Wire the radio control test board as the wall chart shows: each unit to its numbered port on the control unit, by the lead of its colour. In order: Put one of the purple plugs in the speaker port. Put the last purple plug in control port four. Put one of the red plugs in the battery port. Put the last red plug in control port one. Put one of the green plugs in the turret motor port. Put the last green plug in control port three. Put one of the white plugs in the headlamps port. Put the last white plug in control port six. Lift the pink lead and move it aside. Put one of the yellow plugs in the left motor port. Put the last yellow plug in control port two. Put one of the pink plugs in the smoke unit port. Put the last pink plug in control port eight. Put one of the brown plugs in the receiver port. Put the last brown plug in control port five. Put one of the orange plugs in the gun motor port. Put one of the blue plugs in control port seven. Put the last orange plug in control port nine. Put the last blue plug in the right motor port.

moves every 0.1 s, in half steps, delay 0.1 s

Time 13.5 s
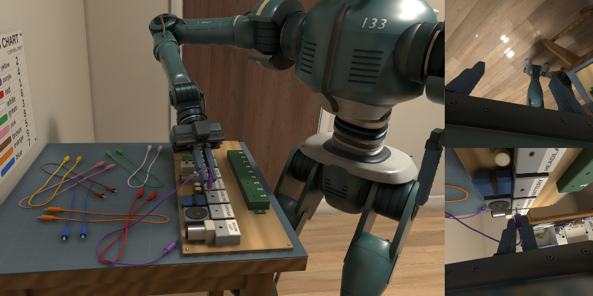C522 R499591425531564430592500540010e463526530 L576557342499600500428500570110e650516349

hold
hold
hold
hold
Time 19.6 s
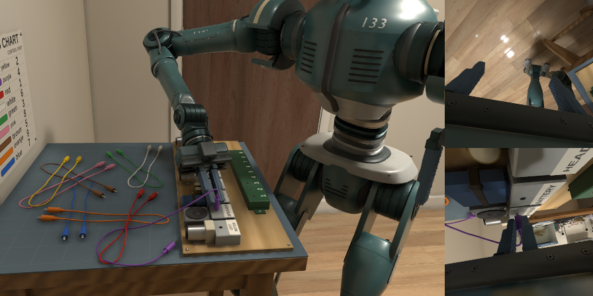C522 R504599415532560426591501540010e461535520 L576557342499600499428500570110e650515349

hold
R497508501
R497504501
R497502501
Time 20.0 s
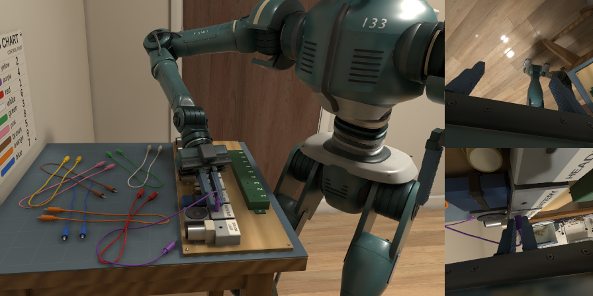C522 R504600415532559426591501540010e461536520 L576557342499600500428500570110e650516349

hold
hold
R497502501502500501510
R497502501502500501507
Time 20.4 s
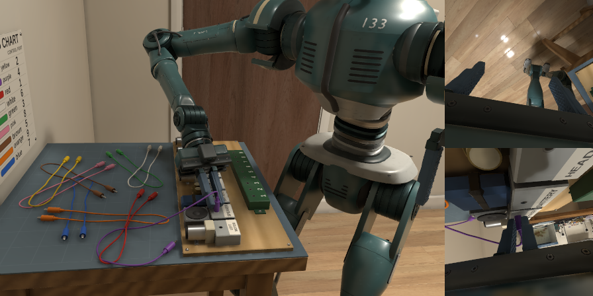C522 R504600415532560427591500540010e461535519 L576557342499600500428500570110e650516349

hold
hold
R501496503
R497492510
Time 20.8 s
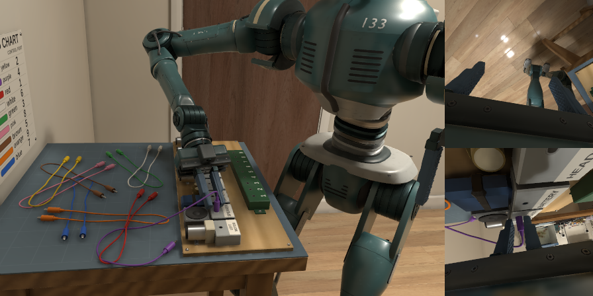C522 R504601415532561427591500540017e461535519 L576557342499600500428500570110e650516349

R491482520
R486472531e504462533
R486450531e505446535
R486420520501502498500e506436534 Le502494501
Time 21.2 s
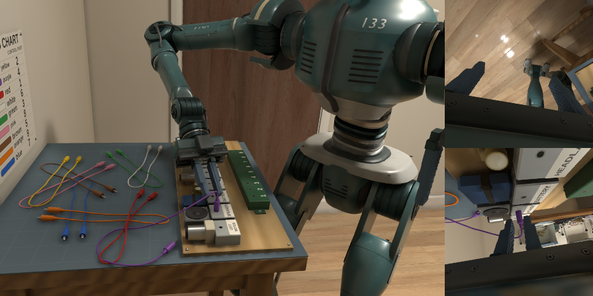C522 R501596420532561427592500540017e461531524 L576557342499600500428500570110e650516349

R485402498516504493509e500440512
R479404481541508485500e489438471
R475422467562514480500e476434421
R472446456574520480500e474432381
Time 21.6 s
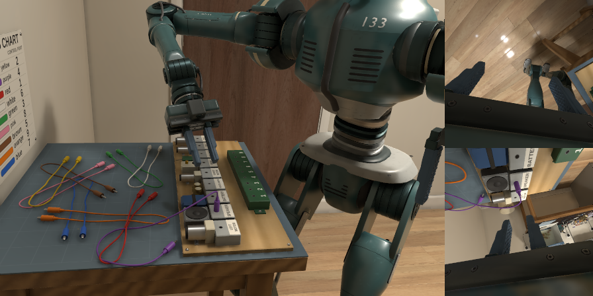C522 R497577419533572438593487534026e461518526 L576557342499600500428500570110e650515349

R472474449578526485500e483434354
R471496446579528490500
R469514445580530498500
R469530443579532504500
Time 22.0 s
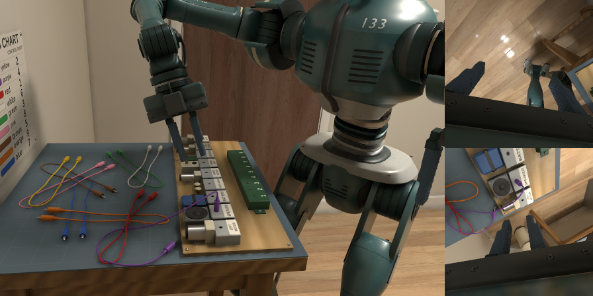C522 R490572409533592480594467502026e458504497 L576557342499600499428500570110e650515349

R471544446573532510500
R474554453564528514500
R476560461555524516500
R480568467546520517500
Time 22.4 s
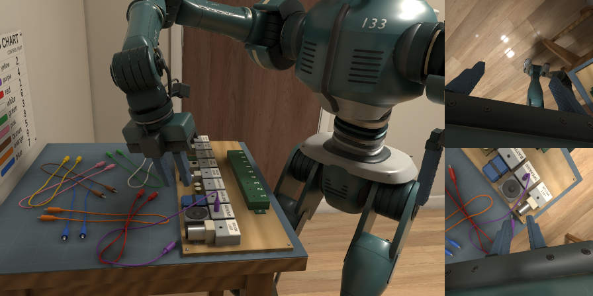C522 R485581398527594522593481468026e467505462 L576557342499600499428500570110e650515349

R484574472538516518500
R488568481525512512500
R492556491510504506500
R492540498502500504500
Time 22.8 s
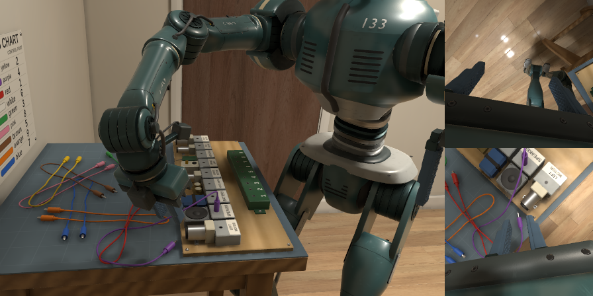C522 R483595392522588542589499455026e482520441 L576557342499600500428500570110e650515349

R497526498
R498514499
hold
hold
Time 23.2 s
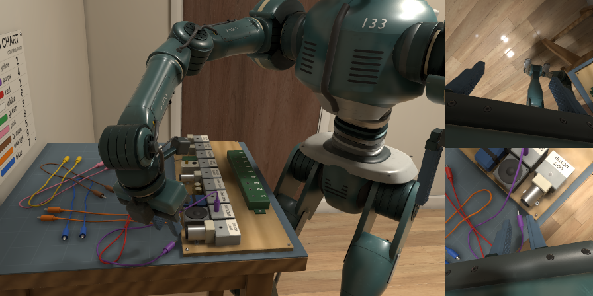C522 R482599392521588542590500456026e485525439 L576557342499600500428500570110e650515349

hold
R498516499500500500489
R497532498500502500500
R498544499
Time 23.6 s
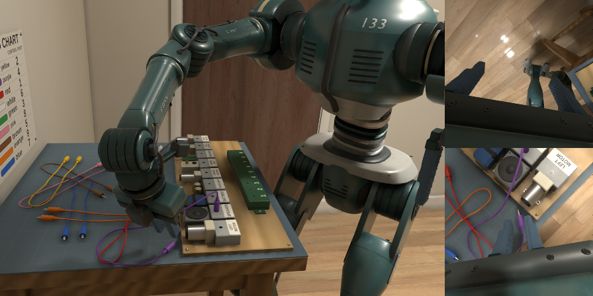C522 R482602392521588542590500456016e485526438 L576557342499600500428500570110e650515349

R498546499
R498536499
R498522499
hold
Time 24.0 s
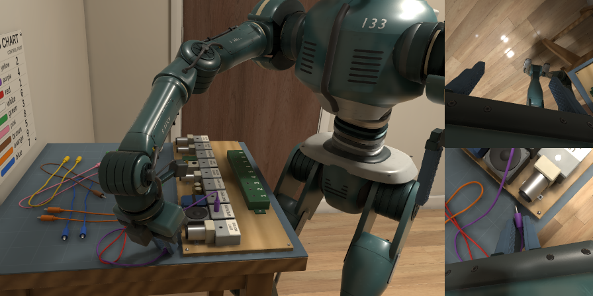C522 R482610392521588542589500455015e489533437 L576557342499600500428500570110e650515349

R500502500500500500485
hold
hold
hold
hold
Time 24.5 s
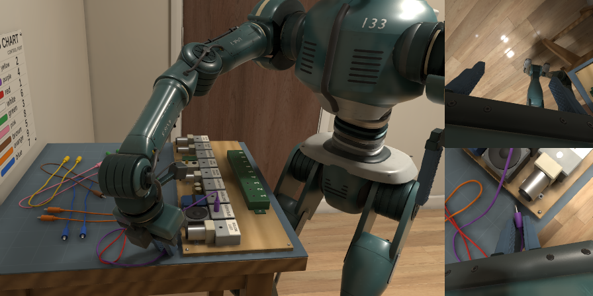C522 R482610392521588542589500455013e490534436 L576557342499600500428500570110e650515349

hold
hold
R500492500
R500478500
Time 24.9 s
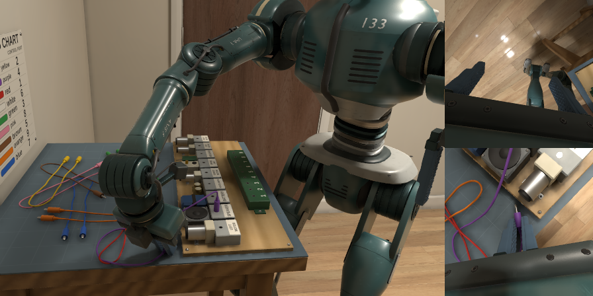C522 R482610392521588542589500455010e490534436 L576557342499600500428500570110e650515349

R503452506498498499500
R507428516498496496500
R512406535490484481500e431410555 Le502500501
R519398550482470464500
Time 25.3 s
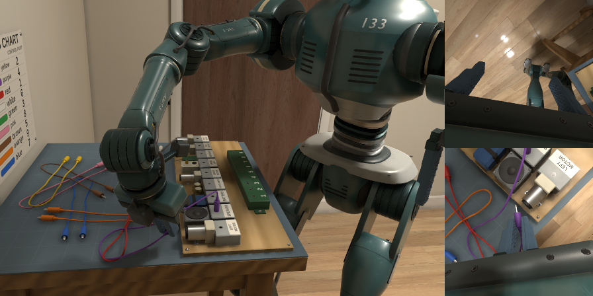C522 R483599394522589541590497458010e483525440 L576557342499600500428500570110e650515349

R521406563471458453500
R523422569464452447500
R523438571459450446500
R523448571454450448500
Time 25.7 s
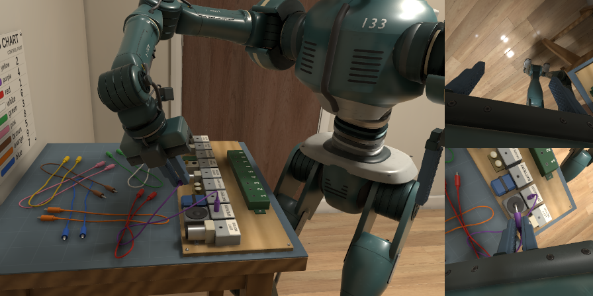C522 R487581407540586531591461491010e467511460 L576557342499600500428500570110e650515349

R525460572450450450500
R524470574446452453500
R524480574441452454500e478528614
R524486574437456457500
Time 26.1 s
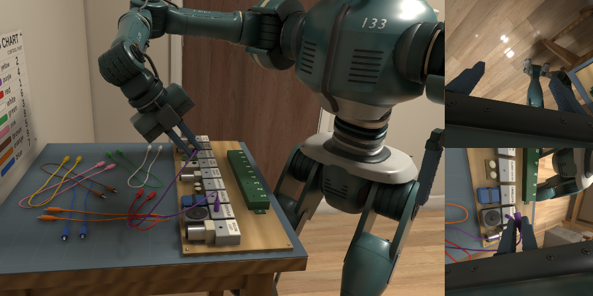C522 R492573423560578518568438540010e458514484 L576557342499600500428500570110e650515349

R527494573434458462500
R529502574432462465500
R530512575428464468500
R531522574427468470500
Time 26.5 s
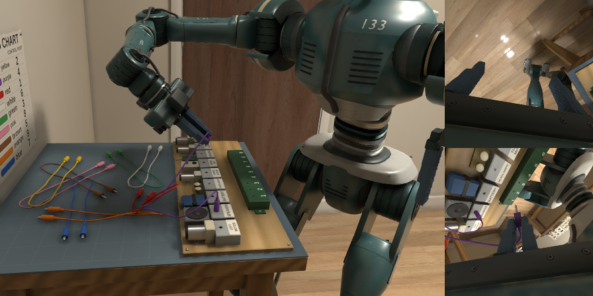C522 R498572438577564503533456583010e457522509 L576557342499600500428500570110e650515349

R533540570429472475500
R535558567435478481500
R533568554459486488500
R527568537e509510517
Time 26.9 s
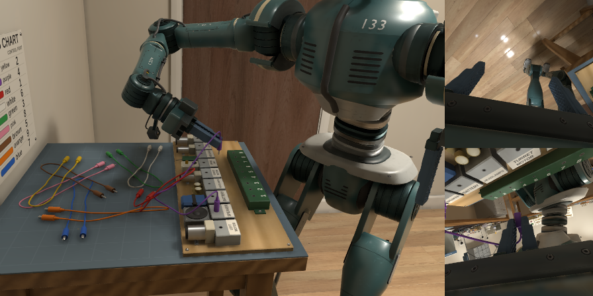C522 R505582453587548490513497599010e463529528 L576557342499600500428500570110e650515349

R518554517497498501500
R510536506
R505522503
R502514501
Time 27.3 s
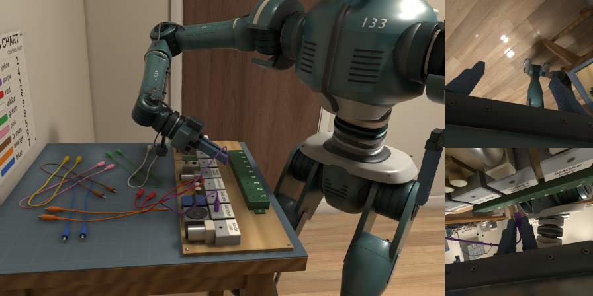C522 R509592457588547490511500599010e464531530 L576557342499600500428500570110e650515349

hold
hold
hold
hold
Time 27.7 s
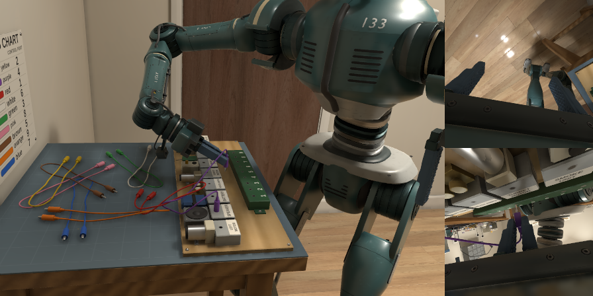C522 R509593457588547490511500599010e464532530 L576557342499600500428500570110e650515349

hold
hold
hold
hold
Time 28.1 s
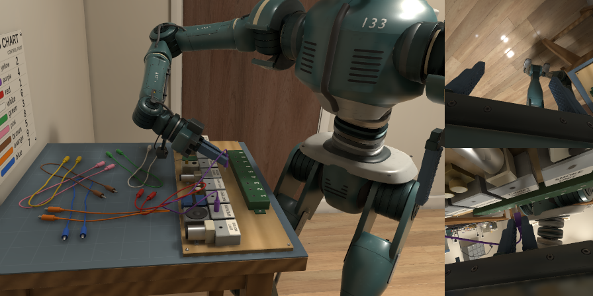C522 R509593457588547490511500599010e464532530 L576557342499600500428500570110e650515349

hold
hold
hold
hold
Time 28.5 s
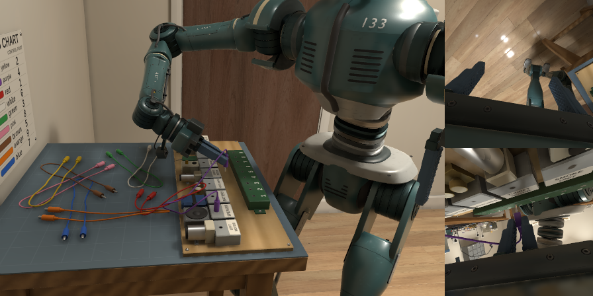C522 R509593457588547490511500599010e464532530 L576557342499600500428500570110e650515349

R510500499
R522500499
R530502496
R533502496498500499500
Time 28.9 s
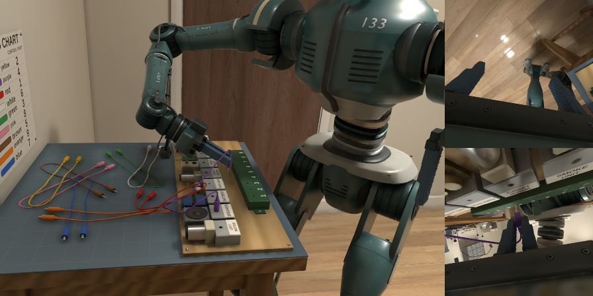C522 R512593457588547490511500599010e464532530 L576557342499600500428500570110e650515349

R535502495
R534504497
R530506496497500501500
R523506497
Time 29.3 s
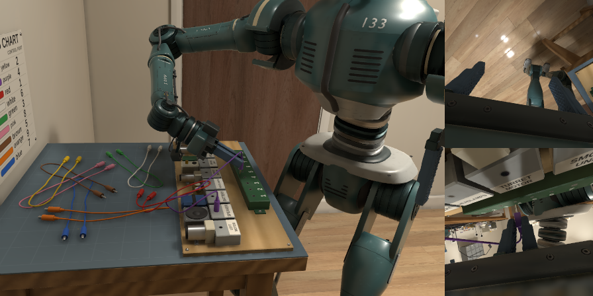C522 R519594456588547490511501599010e464533529 L576557342499600500428500570110e650515349

R513508498
R504510498
R500512500
R499514502
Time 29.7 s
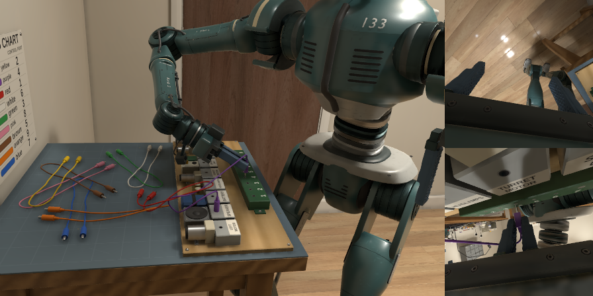C522 R521595455588547489511502599010e463534528 L576557342499600500428500570110e650515349

R500516500
R498518499
R498520499
R498522499
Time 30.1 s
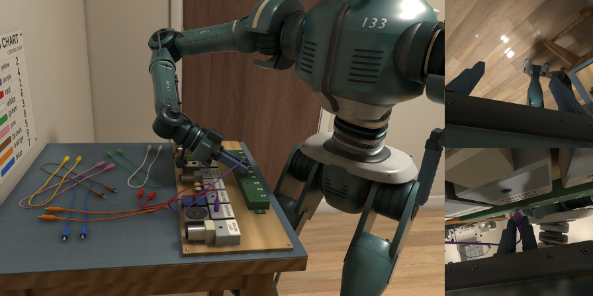C522 R521598455588546490511502599010e463536527 L576557342499600500428500570110e650515349

hold
hold
R498506499
R498500499
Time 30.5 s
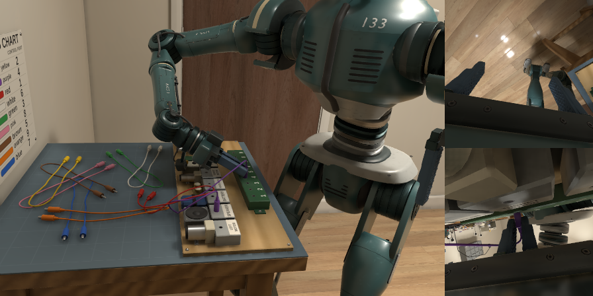C522 R521599455589545490511502599010e463536526 L576557342499600500428500570110e650515349

hold
hold
R498500499500500500510
R498500499500500500507
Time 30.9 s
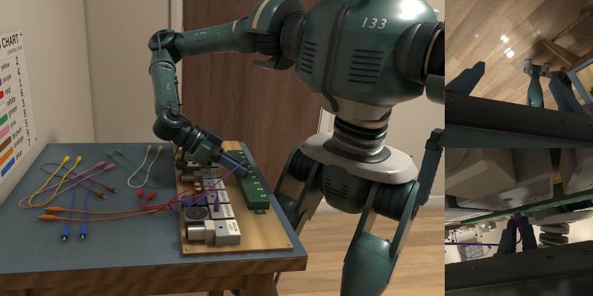C522 R521599455588546490511502599010e463536527 L576557342499600500428500570110e650515349

R500498500
hold
hold
R493496500
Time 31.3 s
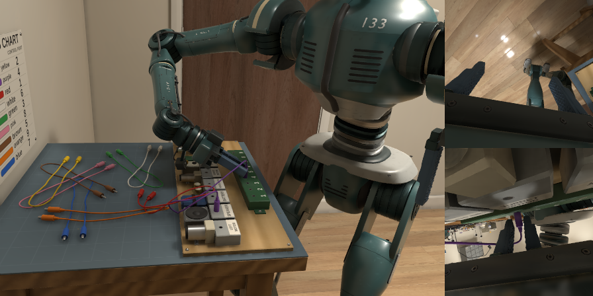C522 R521599455588546490511502599017e463536527 L576557342499600500428500570110e650515349

R482490503
R467482504
R456472504502500501500
R449448500510500503500
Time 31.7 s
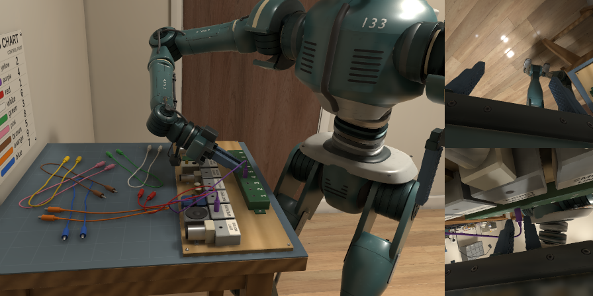C522 R516596456588547490511502599017e464535528 L576557342499600500428500570110e650515349

R446428497521502508509
R442434492544504516500e486462480
R438452487566508522500
R434472483575512530500
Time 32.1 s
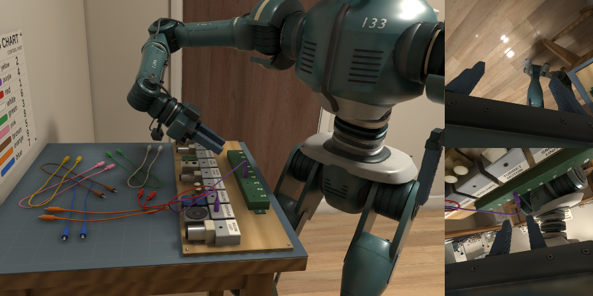C522 R504583455583555499514480597026e463528528 L576557342499600500428500570110e650515349

R434486483576514537500
R436496484574518543500
R436502484571520546500e484470417
R437508482566522550500
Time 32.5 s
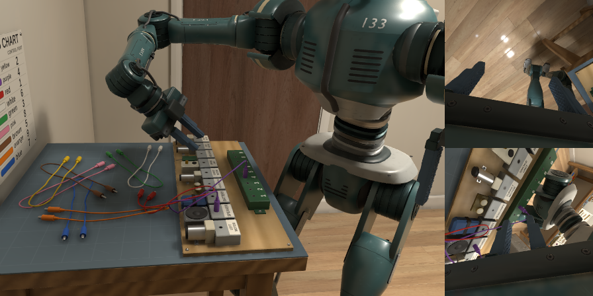C522 R490580451567570525536439571026e458523513 L576557342499600500428500570110e650515349

R437512482562524557500
R438518483557524561500
R439524481553524565500
R441528482546526568500e510484415
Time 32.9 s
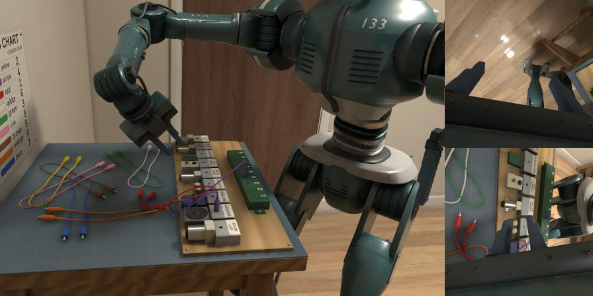C522 R477583447542576549572439533026e456518495 L576557342499600500428500570110e650515349

R443534483541526570500e515486418
R445540484535524571500
R449544484529520570500
R460544489520514553500
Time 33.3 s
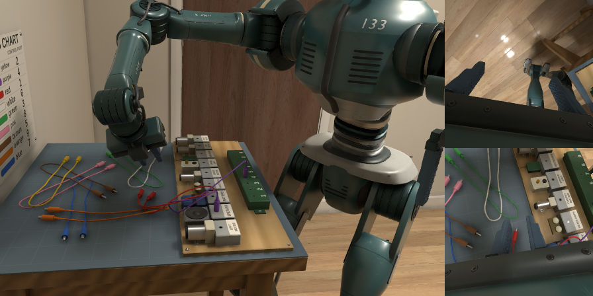C522 R464590444514574566598478504026e459516478 L576557342499600500428500570110e650515349

R474544492510508534500
R488534497503504515500
R497520498
R498510499
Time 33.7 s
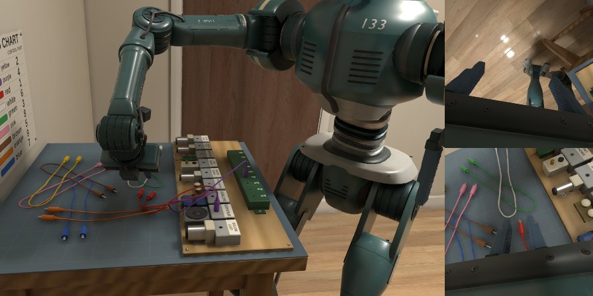C522 R460598442502571571600500498026e462520469 L576557342499600500428500570110e650515349

R500504500500500500500
hold
hold
hold
R498516499500500500492
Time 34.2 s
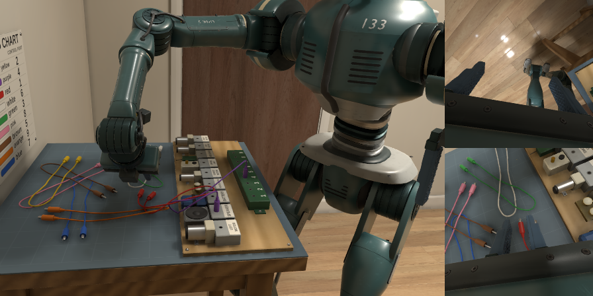C522 R460599442502571571600500498026e462521468 L576557342499600500428500570110e650515349

R497532498
R496544500
R496546500
R498536499
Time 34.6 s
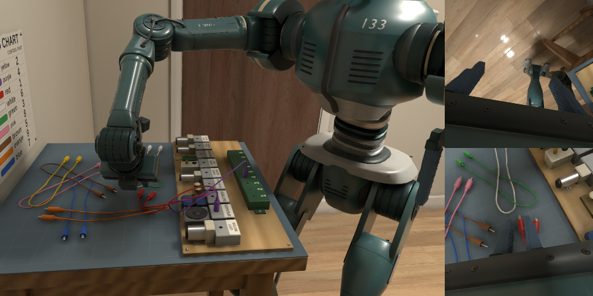C522 R459604442502570571600500498018e463524467 L576557342499600500428500570110e650515349

R500520500
R500508500
R500504500500500500482
hold
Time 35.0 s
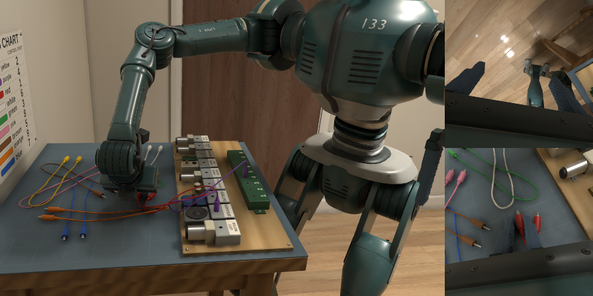C522 R459610442502571571600500498018e464528465 L576557342499600500428500570110e650515349

hold
hold
R500498500
R500490500
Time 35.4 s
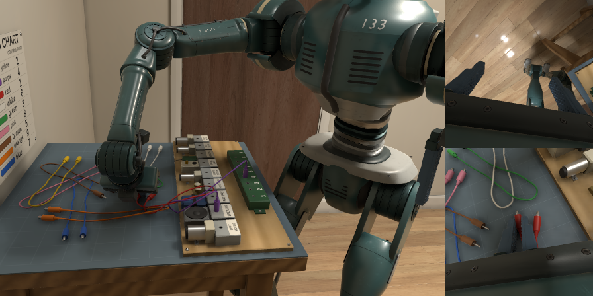C522 R459610442502570571600500498010e464528465 L576557342499600500428500570110e650515349

R500478500
R507454500497500498500
R515434497492498493500
R526418494473494480500
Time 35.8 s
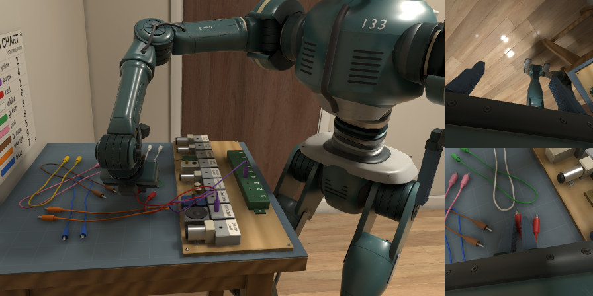C522 R459605442502571570600499498010e463525467 L576557342499600500428500570110e650515349

R539416493451490465500
R547428490434486457500
R550444490428482456500e483476633
R553462489425478461500
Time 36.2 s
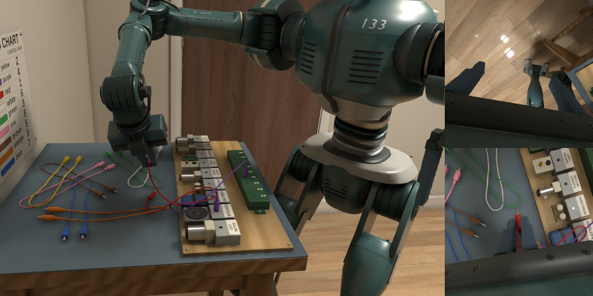C522 R467588440515588545597479508010e457514487 L576557342499600500428500570110e650515349

R554472487420478467500
R555484488418478474500
R555494488415478479500
R560508488414480485500
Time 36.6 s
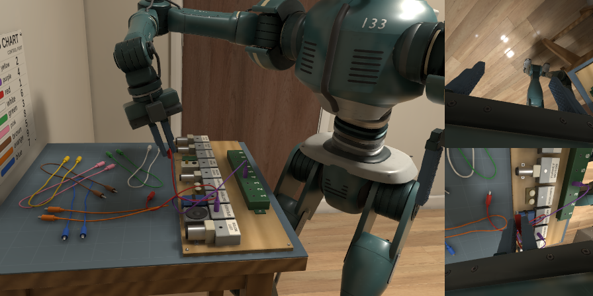C522 R478582438534594497587470539010e458516514 L576557342499600500428500570110e650515349

R562520489417482491500
R560536493435488497500
R554550494453494501500
R539548497475498499500
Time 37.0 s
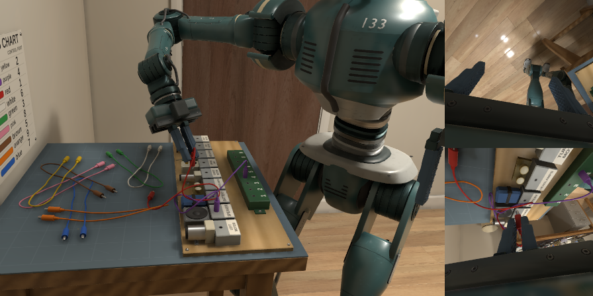C522 R491586436544576453579493561010e465523535 L576557342499600500428500570110e650515349

R522536501
R512524503
R506516501
hold
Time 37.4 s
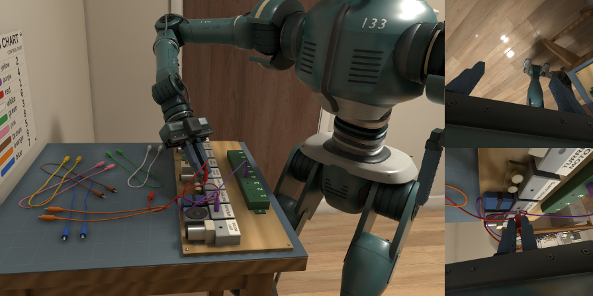C522 R497594436544570445578500562010e466526536 L576557342499600500428500570110e650515349

hold
hold
R504482498
R506468494497500501500
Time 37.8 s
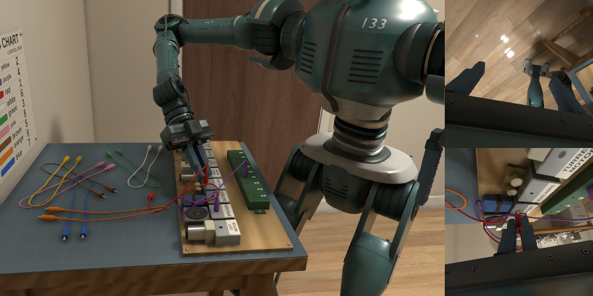C522 R497595436544571445578500562010e466526536 L576557342499600500428500570110e650515349

R513474482
R520490473e485496470
R517512475
R508532486
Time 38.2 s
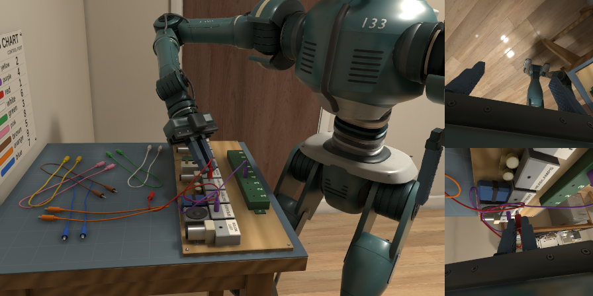C522 R500590432544570444578500562010e465525534 L576557342499600500428500570110e650515349

R502538497
R504532498
R509518492
R520506481
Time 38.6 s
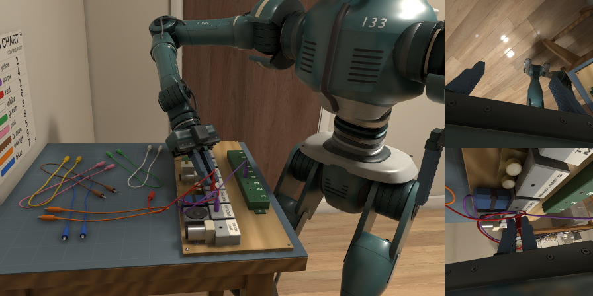C522 R501597431544570444578500562010e463527530 L576557342499600500428500570110e650515349

R526500478
R523500481
R505500496
R487500511
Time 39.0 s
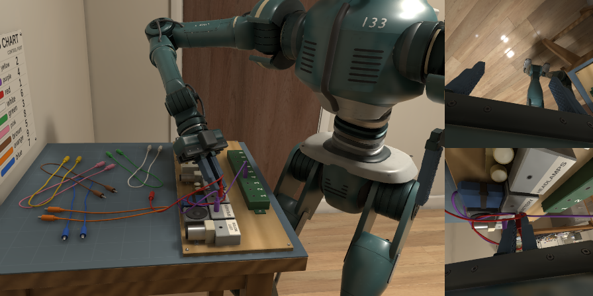C522 R506597427544570444578501562010e461528524 L576557342499600500428500570110e650515349

R476498521
R477498519
R487500511
R495500504
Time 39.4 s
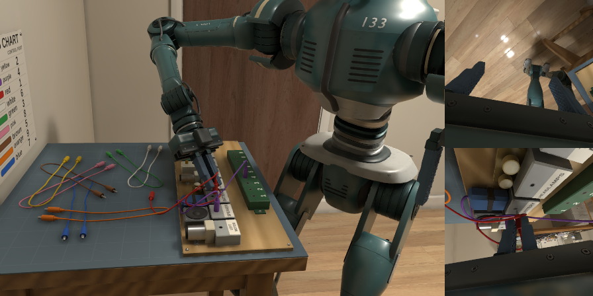C522 R502597430544570444578501562010e463528528 L576557342499600500428500570110e650515349

hold
hold
hold
hold
